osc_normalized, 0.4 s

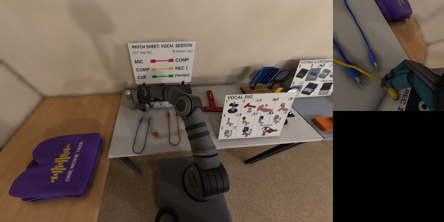R 546 272 42, 17 -26 -95, 0 96 -26, 0, tips 14 34 106, 18 43 106, 3 44 107. Base. Head -5 52. Camera 13 153 700, 61 -5 -79, -9 -100 0

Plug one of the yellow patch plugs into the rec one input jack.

[0.009, 0.000, 0.005, 0.000, 0.000, 0.000, 1.00, 0.000, 0.000, 0.000, 0.000, 0.000, 0.000, 0.000, 0.000, 0.000, 0.000, 0.000, 0.000, 0.000, 0.000]
